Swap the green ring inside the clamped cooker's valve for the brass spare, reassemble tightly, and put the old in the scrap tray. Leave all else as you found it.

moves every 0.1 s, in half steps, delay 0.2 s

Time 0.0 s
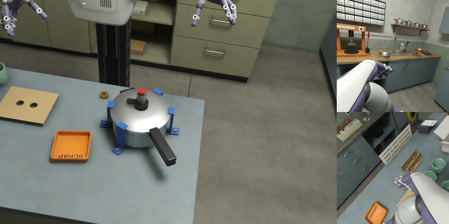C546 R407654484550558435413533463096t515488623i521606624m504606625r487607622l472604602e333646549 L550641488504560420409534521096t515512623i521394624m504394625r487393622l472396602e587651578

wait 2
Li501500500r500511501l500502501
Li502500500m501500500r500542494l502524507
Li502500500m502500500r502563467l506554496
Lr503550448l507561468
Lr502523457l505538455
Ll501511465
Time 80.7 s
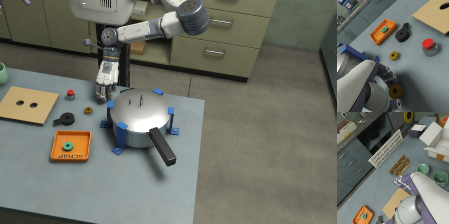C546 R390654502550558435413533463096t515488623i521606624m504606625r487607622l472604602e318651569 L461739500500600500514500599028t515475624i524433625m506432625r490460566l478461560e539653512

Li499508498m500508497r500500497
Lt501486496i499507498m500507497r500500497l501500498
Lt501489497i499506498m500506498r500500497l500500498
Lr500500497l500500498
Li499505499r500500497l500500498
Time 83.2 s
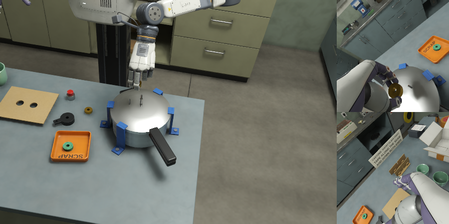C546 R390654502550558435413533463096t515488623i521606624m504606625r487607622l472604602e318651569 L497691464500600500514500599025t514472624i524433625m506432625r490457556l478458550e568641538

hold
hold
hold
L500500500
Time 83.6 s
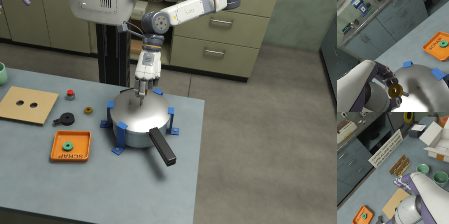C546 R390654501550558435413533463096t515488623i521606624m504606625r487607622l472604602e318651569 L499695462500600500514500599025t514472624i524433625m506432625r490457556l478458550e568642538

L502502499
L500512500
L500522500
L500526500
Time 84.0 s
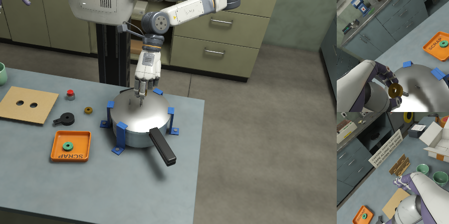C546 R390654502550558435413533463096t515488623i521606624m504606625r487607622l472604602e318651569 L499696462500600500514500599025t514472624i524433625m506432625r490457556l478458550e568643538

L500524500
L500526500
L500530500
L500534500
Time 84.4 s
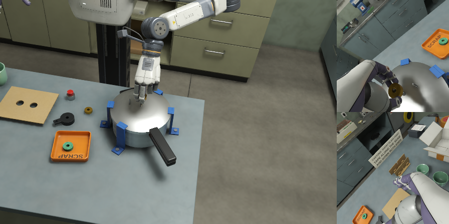C546 R390654502550558435413533463096t515488623i521606624m504606625r487607622l472604602e318651569 L499701462500600500514500599025t514472624i524433625m506432625r490457556l478458550e568645537

L500534500e501506497
L500530500
L498520501
L498512501
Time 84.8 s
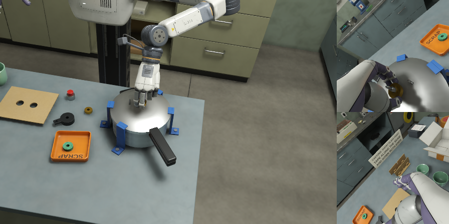C546 R390654501550558435413533463096t515488623i521606624m504606625r487607622l472604602e318651569 L499708461500600500514500599025t514472624i524433625m506432625r490457556l478458550e568647536

L500504500
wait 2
Lt502487497i499506498m500506498
Lt500496499i500502499m500502499
Lt500501500i500499500m500499500
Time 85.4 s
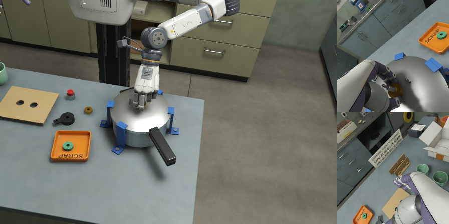C546 R390654502550558435413533463096t515488623i521606624m504606625r487607622l472604602e318651569 L499709462500600500514500599025t514473624i524433625m506432625r490457556l478458550e568647536

Lt500503500i500497500m500497500
Lt500505500i500495500m500495500
Lt500509500i500493500m500493500r500502504l500502503
Lt500509500i500496500m500496500
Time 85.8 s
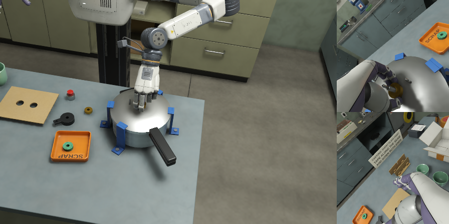C546 R390654502550558435413533463096t515488623i521606624m504606625r487607622l472604602e318651569 L499709462500600500514500599031t514475624i524429625m506428625r490457556l478458550e568647536

Lt501508500m500499500r500502507l501502506
L500498500t501510499i500495500m500496500r500500504l501501503
L500478500t501514499i500491500m501492500r500500502
L500452500t500509499r500500502l500500502
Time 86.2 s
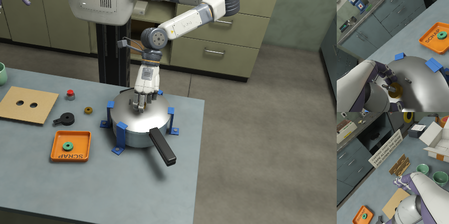C546 R390654502550558435413533463096t515488623i521606624m504606625r487607622l472604602e318651569 L499710462500600500514500599046t515485624i524424625m506424625r490459562l479460556e568647536

L500434500t500502500l500500503
L497430499t500497501l500500502e495472508
L482440501500494500500r500500502l500500502
L463460501500486500500
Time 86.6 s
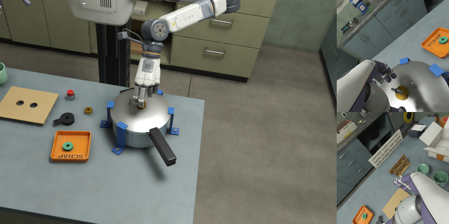C546 R390654502550558435413533463096t515488623i521606624m504606625r487607622l472604602e318651569 L499698462500600500514500599061t515493624i524416625m507416625r490459564l478461558e568643537

L436486501500480500500t500499500r500501501
L410506502500476500500r500501501
L395524504500472500500e408466436
L393536504500470500500e395470434
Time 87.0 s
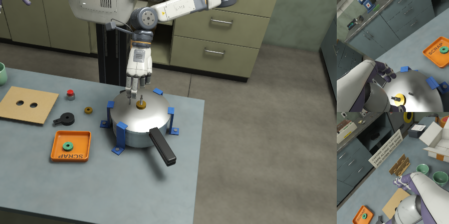C546 R390654502550558435413533463096t515488623i521606624m504606625r487607622l472604602e318651569 L487693462500600500501500600059t515491624i524416625m507416625r490460566l478461560e559637530

L394542505500470500500e387480437
L396548506500470500500e384496439
L398550505500470500500e381508445
L400554504500470500500e379516454
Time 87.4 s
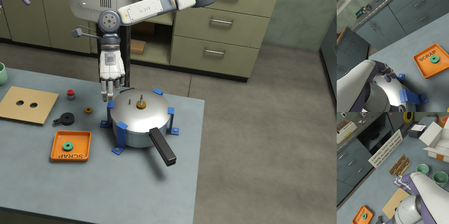C546 R390654502550558435413533463096t515488623i521606624m504606625r487607622l472604602e318651569 L465702463500600500480500598059t515490624i524416625m507416625r490460566l478461560e536633517

L403558505500470500500e379526461
L407562504500470500500e378536468
L413568503500472500500e385544476
L422570502500474500500e395550484
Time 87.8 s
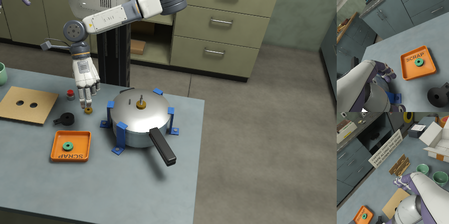C546 R390654502550558435413533463096t515488623i521606624m504606625r487607622l472604602e318651569 L445714464500600500459500591059t515490624i524416625m507416625r490460566l478461560e510638509

L448564503500478500500e425544491
L473552502498486501500
L491530501
hold
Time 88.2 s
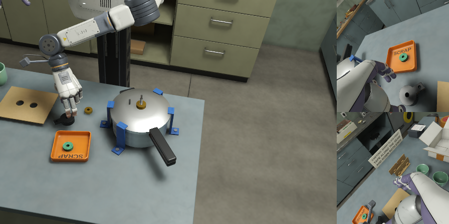C546 R390654501550558435413533463096t515488623i521606624m504606625r487607622l472604602e318651569 L433727465501600500445500584059t515490624i524416625m507416625r490460566l478461560e494647507

L500500500501500502500
hold
hold
L500514500
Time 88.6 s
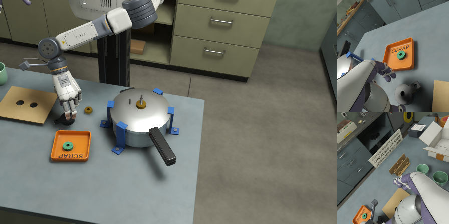C546 R390654502550558435413533463096t515488623i521606624m504606625r487607622l472604602e318651569 L433728465500600500445500583059t515490624i524416625m507416625r490460566l478461560e493648507

L500528500e499528494
L498538501e504544491
L499536498
L499534498
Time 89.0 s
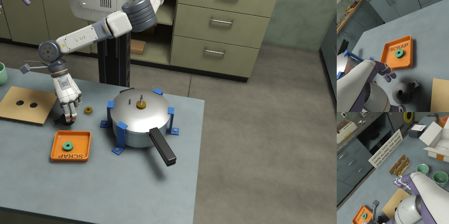C546 R390654502550558435413533463096t515488623i521606624m504606625r487607622l472604602e318651569 L432733465500600500445500583059t515490624i524416625m507416625r490460566l478461560e493653505

L500528500
L501518502
L500506500
hold
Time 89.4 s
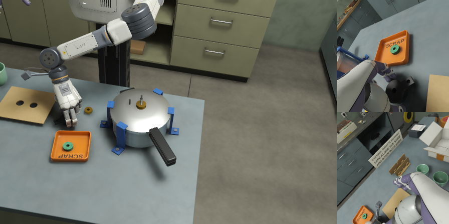C546 R390654502550558435413533463096t515488623i521606624m504606625r487607622l472604602e318651569 L432739465500600500445500583059t515490624i524416625m507416625r490460566l478461560e493658505

Lt500495500i500506500m500505500
hold
Lt500495500m500505500
Lt500496500i500505500m500505500
Lt500496500i500505500m500505500
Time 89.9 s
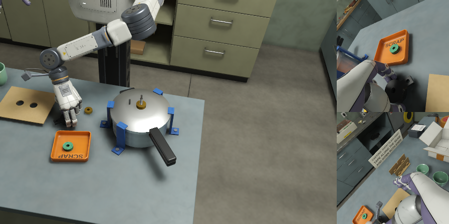C546 R390654502550558435413533463096t515488623i521606624m504606625r487607622l472604602e318651569 L432739465500600500445500583051t515487624i524421625m507421625r490460566l478461560e493658505

Lt500496500i500505500m500505500
Lt500497500i499500500m500501500
Lt500490499i499503500m499503499r500499498l501500498
Lt501483497i499506499m499506498r500500497
Lt501482497i499508499m500508498l501500497
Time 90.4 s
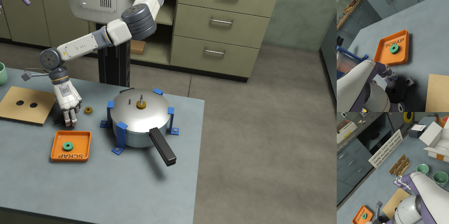C546 R390654502550558435413533463096t515488623i521606624m504606625r487607622l472604602e318651569 L432739465500600500445500583046t515485625i524425625m507424625r490460566l478461560e493658505

Lt501482497i499510499m500510498r500500497
Lr500500497l500500498
Li499509498l500500498
Lr500500497l500500498
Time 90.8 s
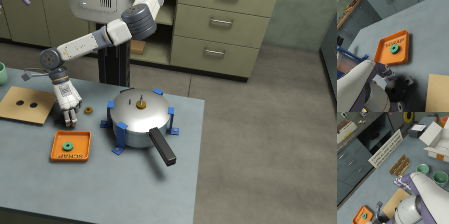C546 R390654502550558435413533463096t515488623i521606624m504606625r487607622l472604602e318651569 L432739465500600500445500583043t515483624i524426626m506424625r491460562l479461556e493658505

hold
Lr499500497l500499498
L500488500
L500466500
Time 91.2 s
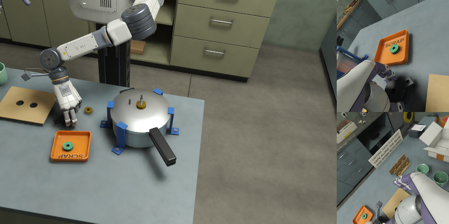C546 R390654502550558435413533463096t515488623i521606624m504606625r487607622l472604602e318651569 L432739465500600500445500583043t515483624i524426625m506425625r491460559l479460554e493658505

L503444501r500499499l500499498
L507432500500504500500
L522428498499512498500e536452506
L545424497500520500500r500499499l500499499e564442510
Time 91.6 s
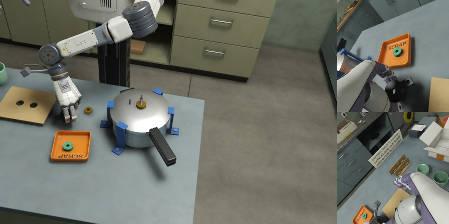C546 R390654502550558435413533463096t515488623i521606624m504606625r487607622l472604602e318651569 L433731465499600500445500584043t515483624i524426625m506425625r490460557l478459552e495652505

L568426497500524500500e590444514
L581428496500526500500e607452520
L586434495500528500500r500498499e611462526
L590440495502528499500e614470534
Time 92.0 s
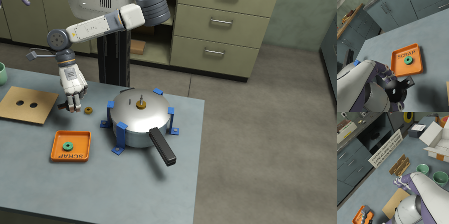C546 R390654502550558435413533463096t515488623i521606624m504606625r487607622l472604602e318651569 L443715464500600500457500590043t515483624i524426625m506425625r490459556l478458551e512641508

L593442496502526499500e613478540
L595444495500526500500e612484547
L595448495500528500500e611494552
L596452496500528500500e604504557
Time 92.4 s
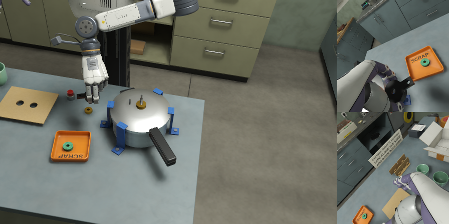C546 R390654501550558435413533463096t515488623i521606624m504606625r487607622l472604602e318651569 L462703463500600500476500597043t515483624i524426625m506425625r490457556l478458551e536636516

L599456494500526500500e599512560
L602462495500526500500e595518564
L595474495500526500500e580524559
L586488495500524500500e567528553
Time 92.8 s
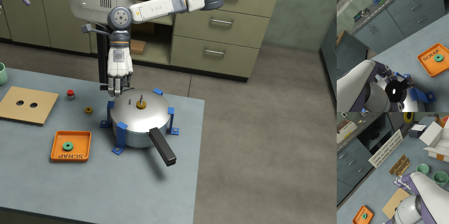C546 R390654502550558435413533463096t515488623i521606624m504606625r487607622l472604602e318651569 L482693462500600500495500600043t515483624i524426625m506425625r490457556l478458551e557638528

L563506497502518499500
L536524497502512499500
L515528498500506500500
L504516500
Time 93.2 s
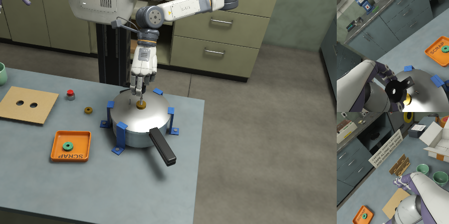C546 R390654502550558435413533463096t515488623i521606624m504606625r487607622l472604602e318651569 L498692461500600500510500599043t515483624i524426625m506425625r490457556l478458551e567644536

hold
hold
hold
L497512499500502500500
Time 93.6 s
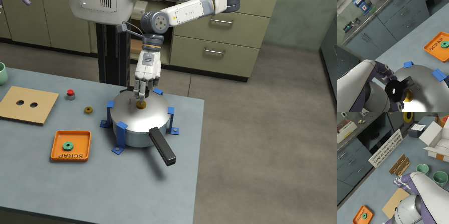C546 R390654502550558435413533463096t515488623i521606624m504606625r487607622l472604602e318651569 L499695461500600500512500599043t515483624i524426625m506425625r490457556l478458551e568645537

L497522499
L499526498
L499524498
L500526500t500482497i499508499
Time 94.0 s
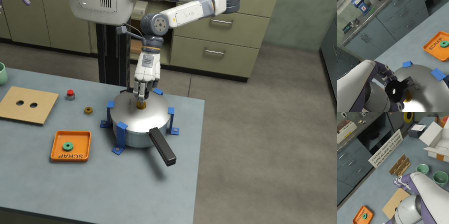C546 R390654502550558435413533463096t515488623i521606624m504606625r487607622l472604602e318651569 L498698461500600500513500599043t515483624i524426625m506425625r490457556l478458551e568646536

L500530500
L500532500
L500534500
L500530500
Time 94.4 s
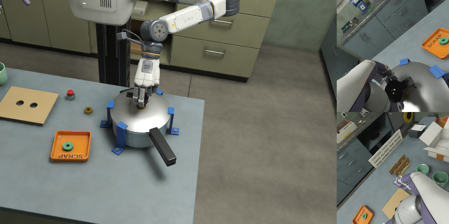C546 R390654502550558435413533463096t515488623i521606624m504606625r487607622l472604602e318651569 L498703461500600500513500599043t514483624i524426625m506425625r490457556l478458551e568648535

L500522500
L500512500e496496498
hold
hold
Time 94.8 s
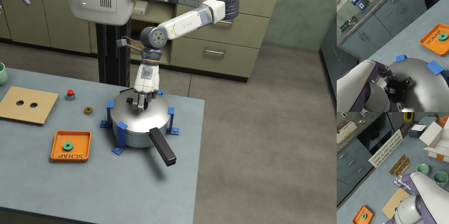C546 R390654502550558435413533463096t515488623i521606624m504606625r487607622l472604602e318651569 L498709461500600500513500599043t514483624i524426625m506425625r490457556l478458551e568650535

hold
Lt501486498i499506499m500507498
Lt500495500i500502500m500502500
Lt500501500i500499500m500499500
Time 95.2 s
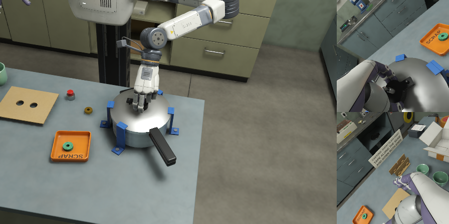C546 R390654502550558435413533463096t515488623i521606624m504606625r487607622l472604602e318651569 L498709461500600500513500599043t514483624i524426625m506425625r490457556l478458551e568649535

Lt500503500i500497500m500497500
Lt500505500i500495500m500495500
Lt501506500i500492500m500493500r500502504l501502503
Lt501504500i500494500m500495500l500501503
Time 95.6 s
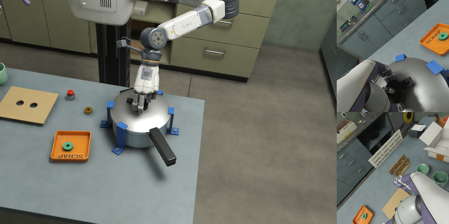C546 R390654502550558435413533463096t515488623i521606624m504606625r487607622l472604602e318651569 L498709461500600500513500599049t514487624i524423625m506421626r490457556l478458551e568649535

Lt501501500i500497500m500498500r500502507l501502506
L501496502r500500504l500501504
L501476502r500500502
L500452500t500494500i500505500m500505500r500501504l500501503
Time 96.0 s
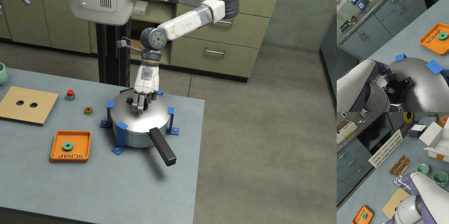C546 R390654502550558435413533463096t515488623i521606624m504606625r487607622l472604602e318651569 L498709461500600500513500599058t515490625i524417625m506417626r490459562l478460556e568649535

L497434499t500495500
L494430501500496500500t500495500i500505500m500505500
L480438505500486500500t500496500i500505500m500505500
L461454512500478500500t500496500e467460480
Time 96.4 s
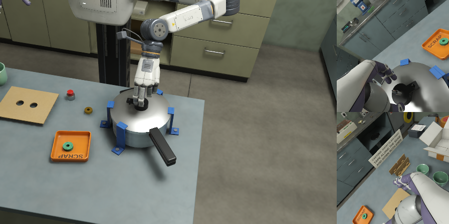C546 R390654502550558435413533463096t515488623i521606624m504606625r487607622l472604602e318651569 L498697461499600500512500599048t515485625i524422626m506422626r490460566l478461559e568646536

L435476520502470499500t500498500i500502500e446454465
L417498529502464499500t500492499i500504499m500504499r500499498l501499499e429456452
L406518531500462500500t500499500i500501500m500500499r500499500l501500500e415464444
L408528530500462500500m500499500
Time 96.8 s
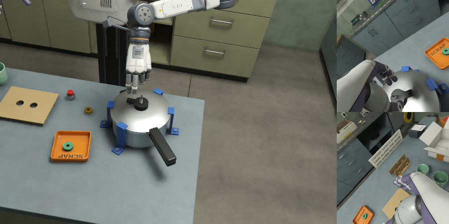C546 R390654502550558435413533463096t515488623i521606624m504606625r487607622l472604602e318651569 L486691465500600500491500600039t515481624i524426625m506426625r490460566l479461559e558638530

L413540529500462500500i500498500r500500501l500500501
L416546527500462500500i500499500
L419554528500460500500e390500449
L422560526500460500500e387506456
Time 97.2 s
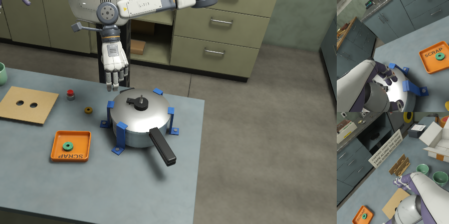C546 R390654502550558435413533463096t515488623i521606624m504606625r487607622l472604602e318651569 L468699471500600500465500594040t515481625i524426625m506425625r490459566l479461560e538634518

L432568522500460500500
L441576519500462500500
L457580514501464502500
L473582509501468502500
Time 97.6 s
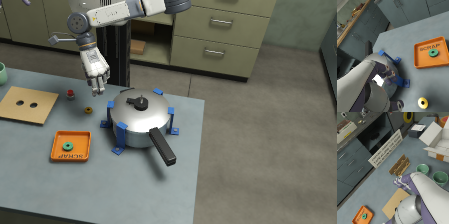C546 R390654502550558435413533463096t515488623i521606624m504606625r487607622l472604602e318651569 L453712476500600499440501580040t515481625i524426625m506425625r490459566l479461560e516638510

L489570504500480500500e461538486
L497552502
L500528500
hold
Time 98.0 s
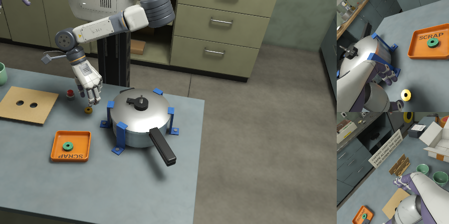C546 R390654501550558435413533463096t515488623i521606624m504606625r487607622l472604602e318651569 L450727477500600500429500570040t515481625i524426625m506425625r490459566l479461560e507646506

hold
hold
L500514500
L500528500
L500538500
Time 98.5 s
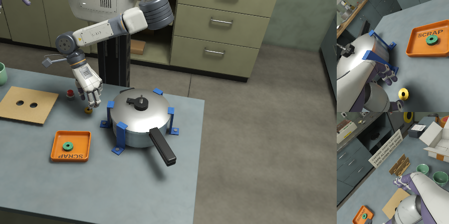C546 R390654502550558435413533463096t515488623i521606624m504606625r487607622l472604602e318651569 L450729477500600500429500570040t515481625i524426625m506425625r490459566l479461560e507648506

L500536500
L500532500
L500528500e500526496
L500518500
